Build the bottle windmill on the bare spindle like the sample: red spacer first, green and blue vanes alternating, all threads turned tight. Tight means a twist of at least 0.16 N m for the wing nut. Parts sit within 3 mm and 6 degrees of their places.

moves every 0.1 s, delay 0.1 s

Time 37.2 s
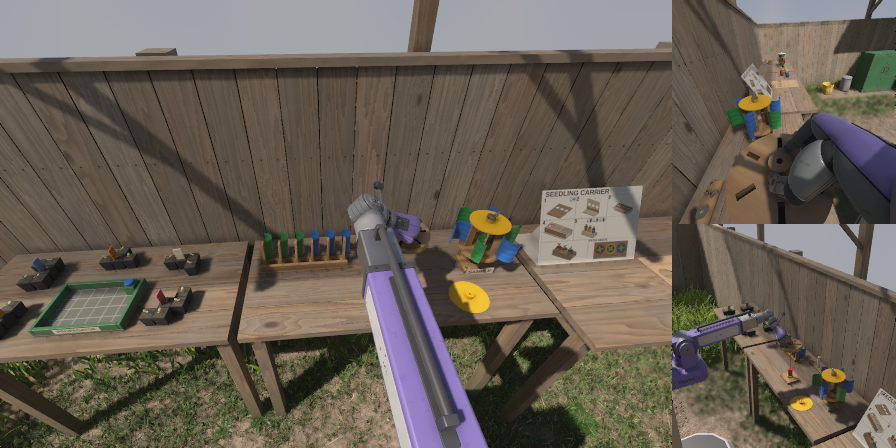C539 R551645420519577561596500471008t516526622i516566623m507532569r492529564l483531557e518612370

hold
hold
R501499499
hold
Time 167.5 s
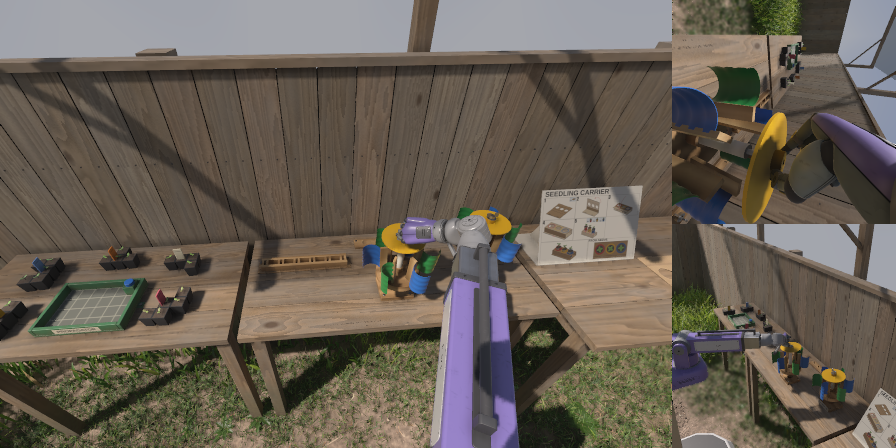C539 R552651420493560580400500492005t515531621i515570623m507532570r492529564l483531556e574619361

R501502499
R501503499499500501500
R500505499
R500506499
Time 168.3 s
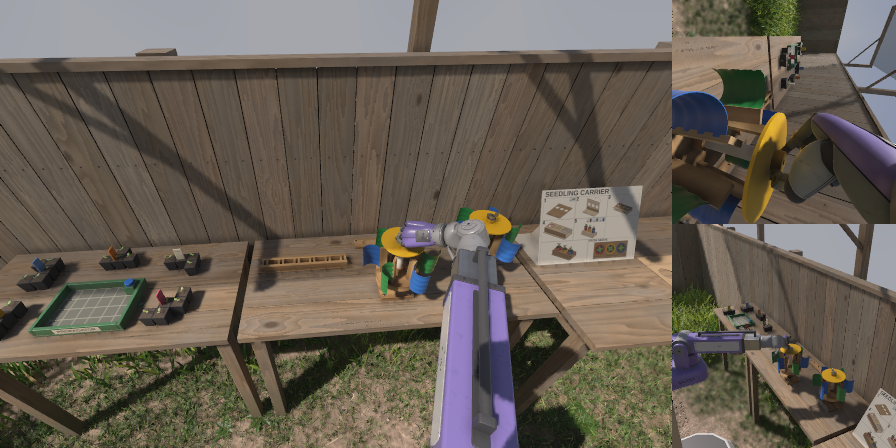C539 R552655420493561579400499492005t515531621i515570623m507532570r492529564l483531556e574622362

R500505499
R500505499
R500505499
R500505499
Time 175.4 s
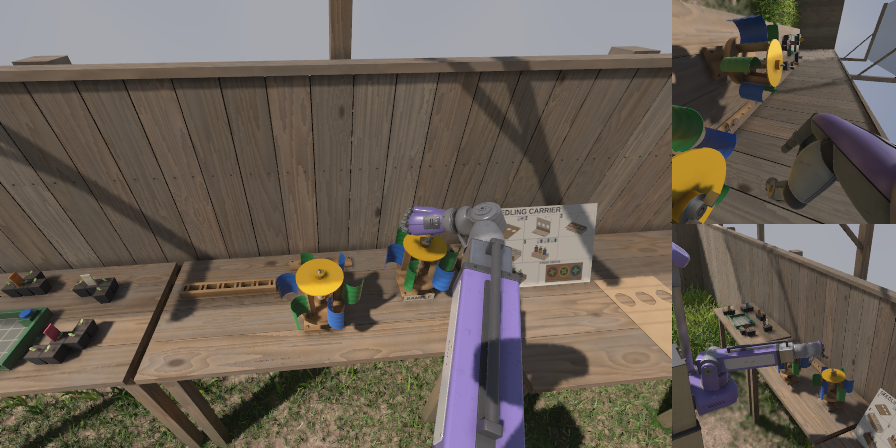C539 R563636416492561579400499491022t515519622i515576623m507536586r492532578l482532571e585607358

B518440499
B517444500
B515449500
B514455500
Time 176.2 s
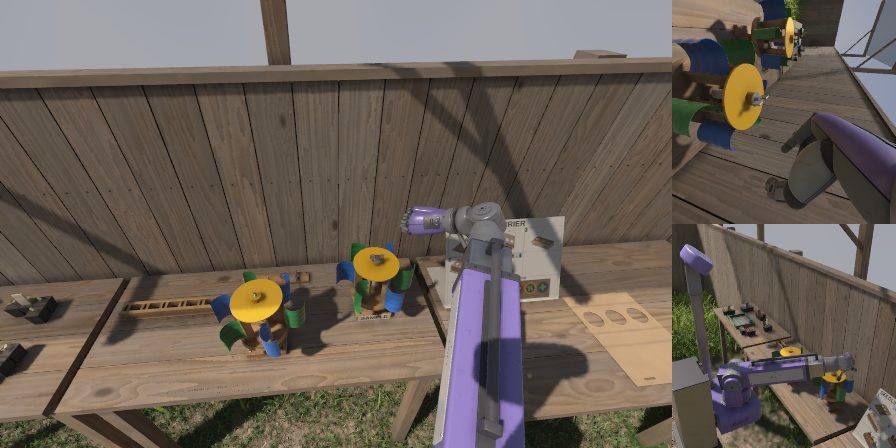C540 R556639416492561579400499490022t515519622i515576623m507536586r492532578l482532571e577610357

B502492500
hold
hold
hold
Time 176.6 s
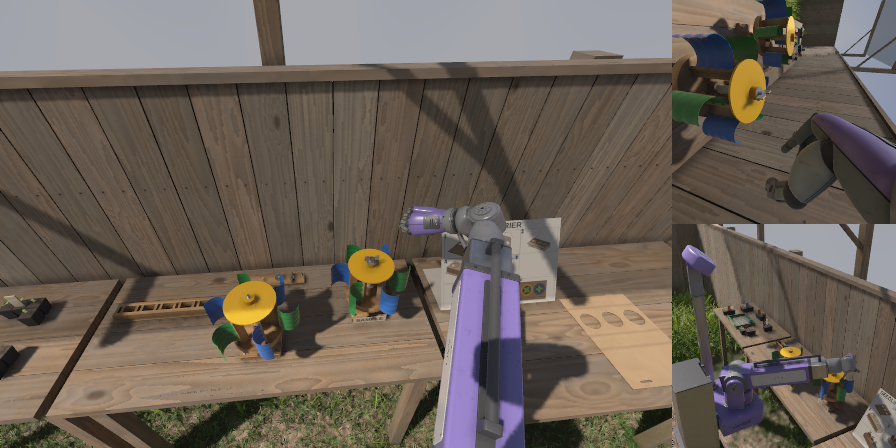C539 R557637418492561579400499491022t515519622i515576623m507536586r492532578l482532571e579607360

hold
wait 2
Rt500496501i500505500
Rt500487502i500514499
Rt500478501i501523497
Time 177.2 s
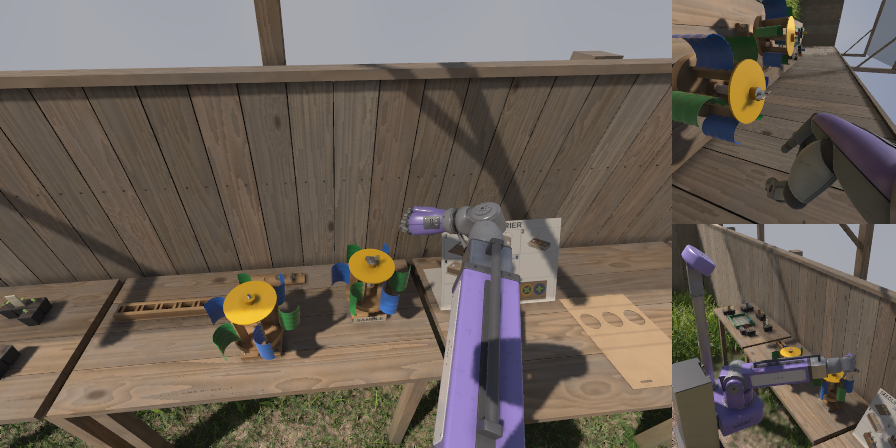C539 R553637421493561579400499492024t515518623i515578623m507536586r492532578l482532571e575607362

Rt500475499i501523496
hold
Rt500490498
hold
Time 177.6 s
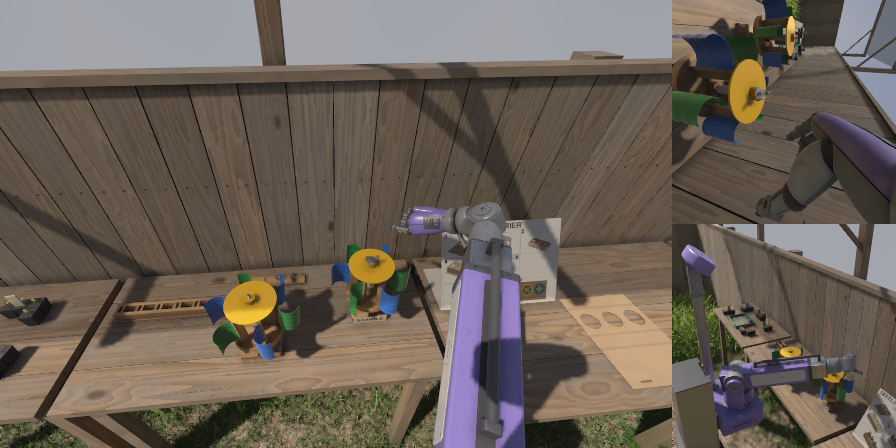C539 R553637421493561579400499492060t515494623i516601619m507536586r492532578l482532571e575607362

hold
R489503501497502500500t500502500i500498501
R477507504493504499500t500506500i499495502
R462509507489507498500t500509500i499492502
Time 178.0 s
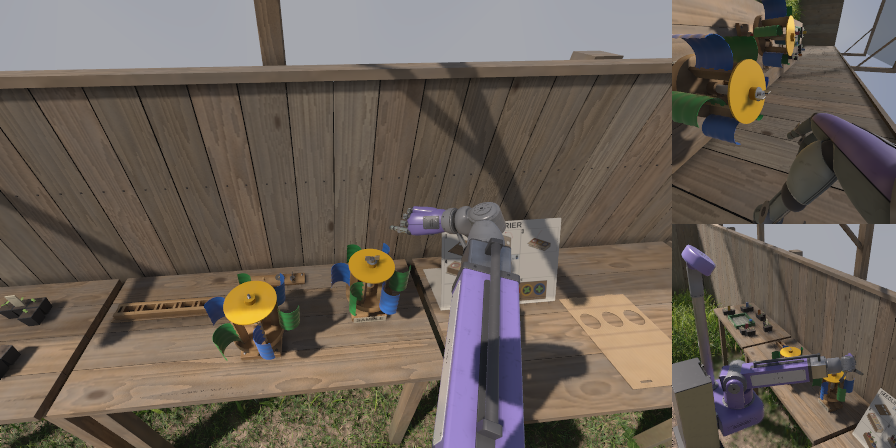C539 R552637421494562578400499493064t515490622i516603619m507536586r492532578l482532571e573607363

R452510510487509498500t500510500i499490503
R446511510486511498500t500510499i500490499
R445513511485512498500t500511493i500491495
R445514511485513498500t500511487i500491489
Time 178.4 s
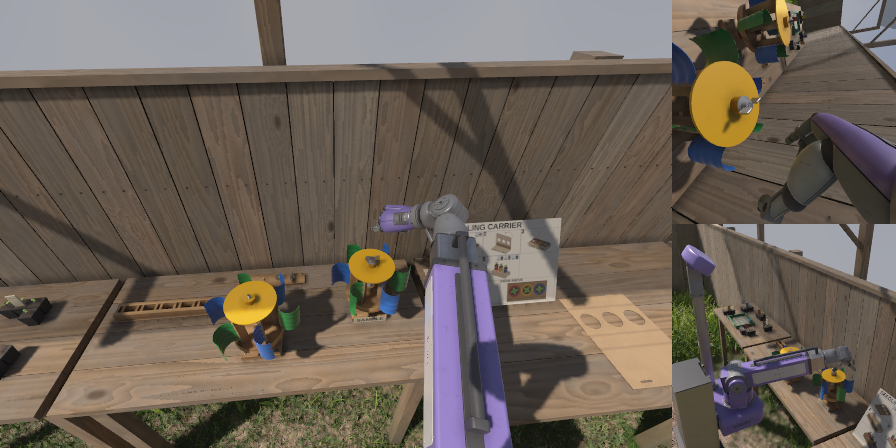C539 R534642424504575566400501505048t515501622i515592622m507536586r492532578l482532571e555606368

R446515511485513498500t500509487i501491486
R446517510486513499500t501509490i502490489
R447519510487514499500t501506495i501496493
R448521509487514499500t501505497i501497497
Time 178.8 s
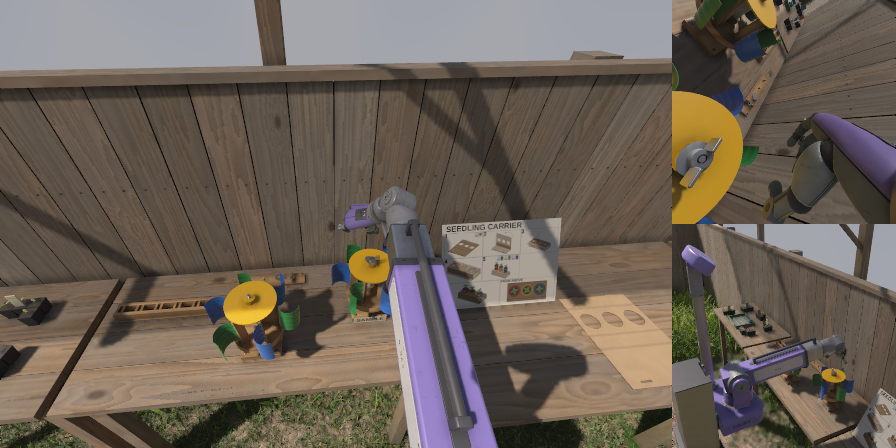C539 R513649429517586547403507522029t515514609i516580608m507536586r492532578l482532571e533606377

R449522509488515500500t500501500i500501500
R450524509489515500500t500505499i500496499m500500499r500499498l501500499
R451527509490515501500t500502499i500498500m500500501r499500500l501500500
R453528509491514501500t500503499i500496499m500500499r500499499l501500500
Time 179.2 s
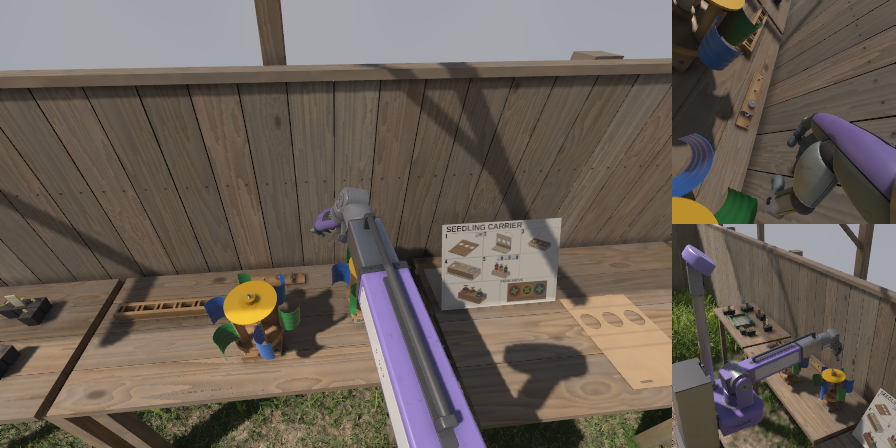C539 R492659432526593527410514540023t516519606i516577606m507536586r492532578l482532570e511610386

R455531508492514502500t500499499i500499500m500500501r500500501l500501501
R456532507493514503500t500499500
R458534506494514504500i500501500
R460536506495514505500
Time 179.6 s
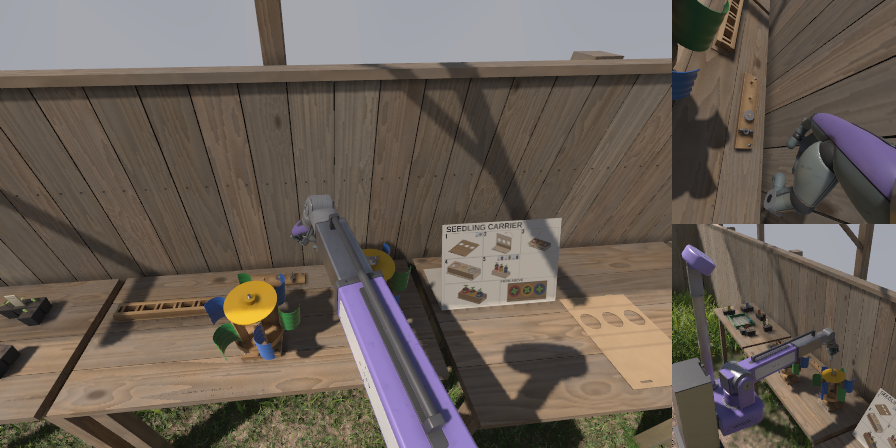C539 R474672435528595510419518556020t516520605i517575605m507536587r492531578l482532571e492619394

R462538505497513506500r500500499
R464542504498511507500
R467543504499510509500
R470545503501509512500
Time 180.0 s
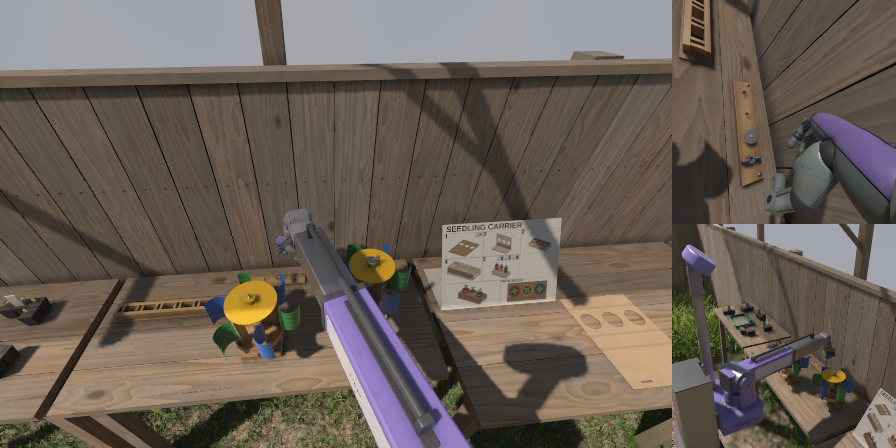C539 R457688438522598500429516569021t516520605i517575605m507536587r492531578l482533571e479632398

R476545502502509514500
R484541500503506513500
R491533500503504511500
R497524499502502507500
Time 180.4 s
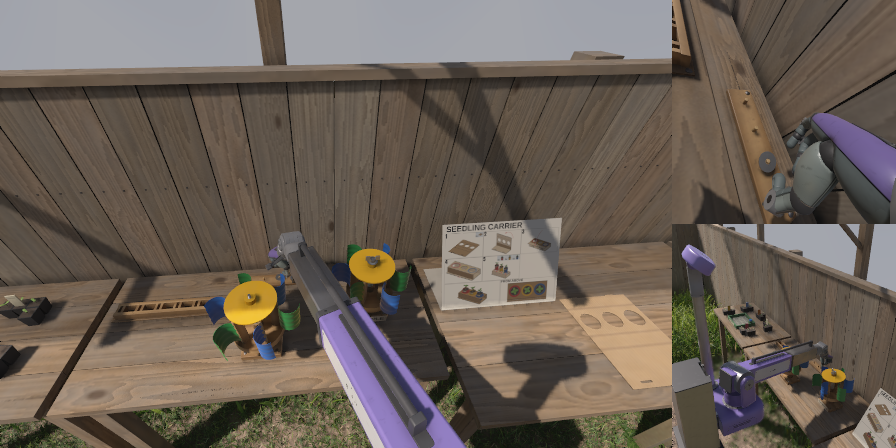C539 R446706439506600499436504577021t516520605i517575605m507536587r492531578l482533571e474650398

R500516499501501504500
R501510499
R502506500
R502502500
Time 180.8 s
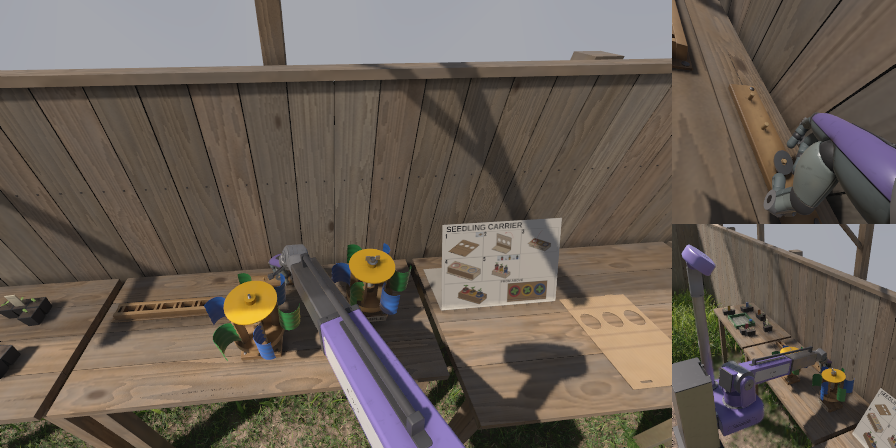C539 R445715439499600501437499578021t516520605i517575605m507536587r492531578l482533571e476659397

R501500499
hold
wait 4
R502498499
hold
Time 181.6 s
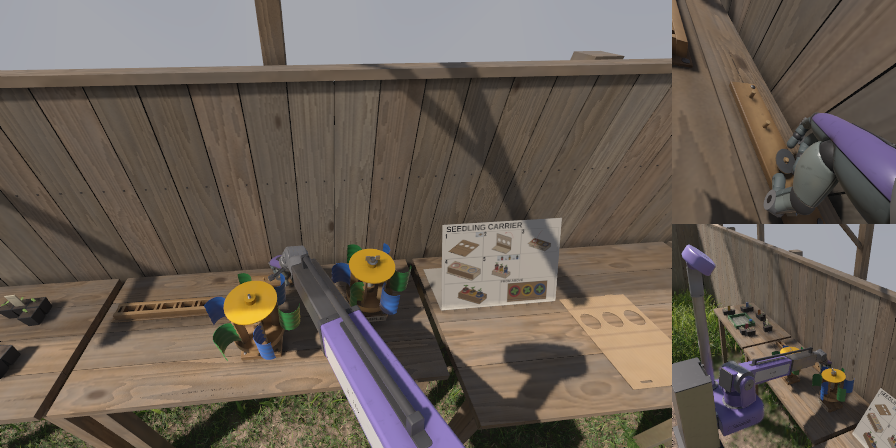C539 R445715439499600501437498578021t516520605i517575605m507536587r492531578l482533571e476659397

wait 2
R502498500t501503499i500497500
Rt501504498i500495500
Rt501504499
Rt501504499i501495500
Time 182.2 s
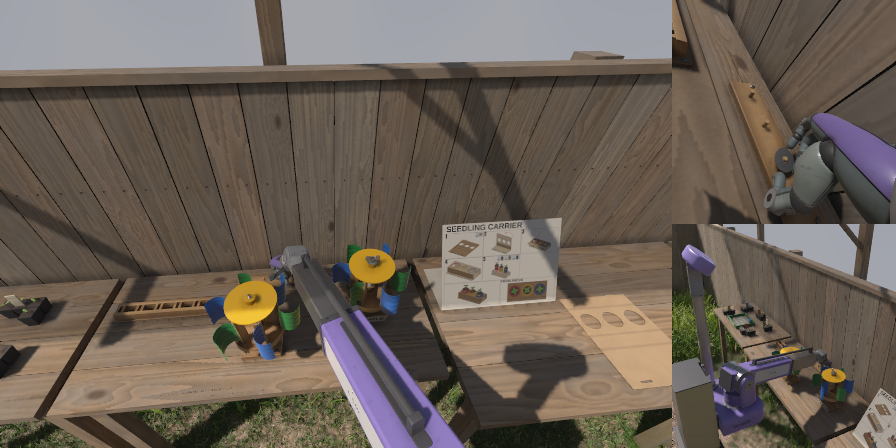C539 R445715439499600501437498578017t517522605i517573605m507536587r492531578l482533571e476659397

Rt500503500i500498500
Ri500498499m500500499r500499498l501500499
Rt500499500i500499500m500501500r499500500l501500500
Rt500502500i500498500
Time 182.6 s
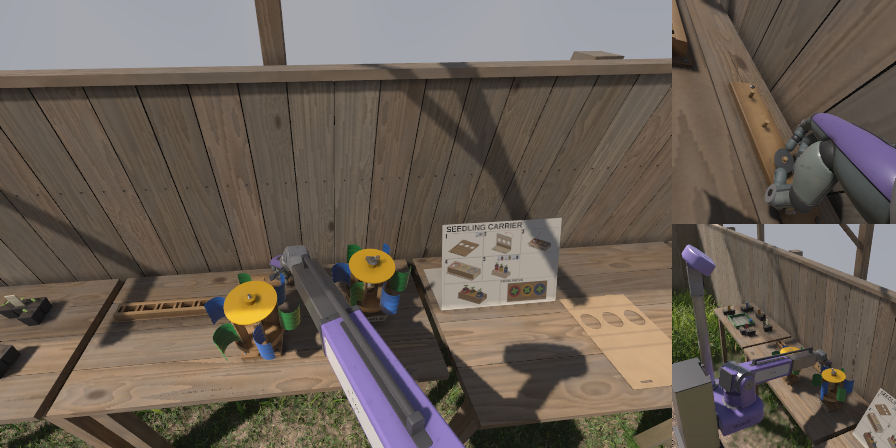C539 R445715439499600501437498578012t517526604i517569605m507536587r492531578l482533570e476659397

Rt500501500i500498500r500500499
Rt500504499i500496499m500498496r500499496l501499497
hold
Rt501504499i501495499m500498496r500499496l502499496
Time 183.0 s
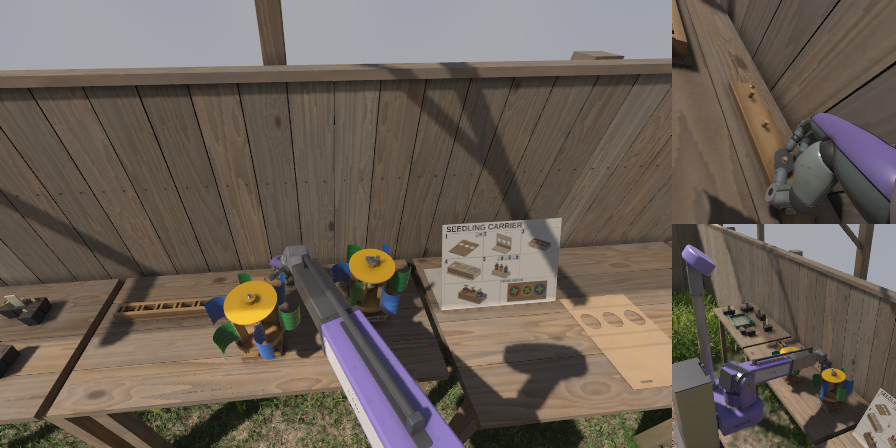C539 R445715439499600501437498578011t517527604i517568605m507536586r491531578l482532570e476659397

Rm500498496r500499496l502499496
Rm500498496r500499496l502500496
Rm500499496r500499496l501499496
Rm500499496r500499496l501500497
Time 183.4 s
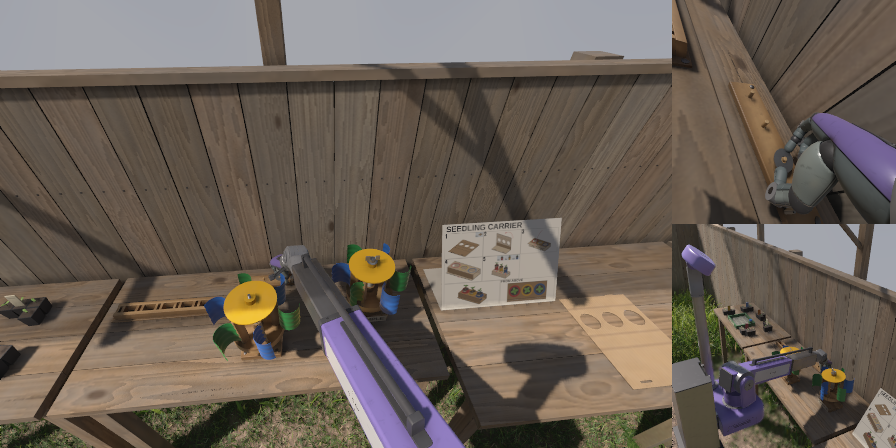C539 R445715439499600501437498578008t518528604i518567605m507534581r491530573l483531564e476659397

Rm500499496r500499496l500500497
hold
R501498499m500500497r500500496l500500498
R501492499
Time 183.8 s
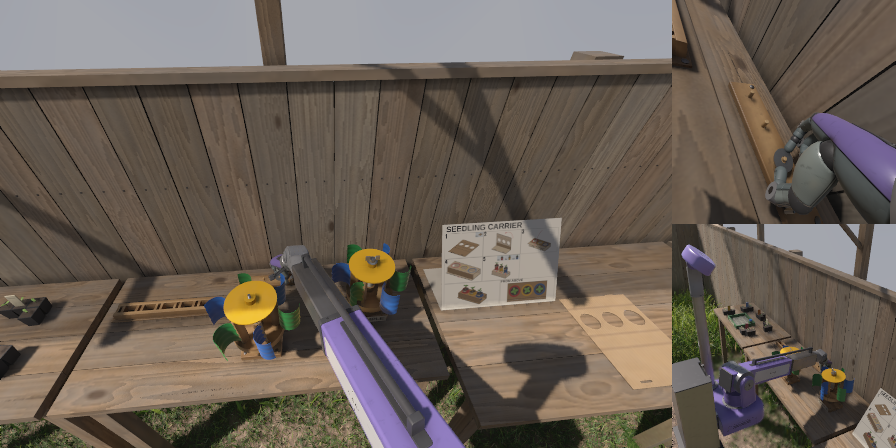C539 R445715439499600501437498578007t518528604i518567605m507532576r492529569l483531560e476659397

R499484499500499500500t500504498i500495498m500500497r500500497
R494474499500497500500t500504499m500500498r500500497
R489465497500495501500i501496498
R486456492501494501500
